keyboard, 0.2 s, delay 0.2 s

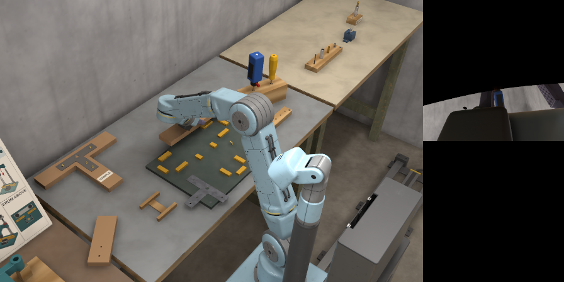R -27 1058 1298, 48 70 53, -75 1 67, 57. Base. Camera 1107, 1 66 75, 100 -1 0

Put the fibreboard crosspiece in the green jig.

> f5 s26 q1 x10
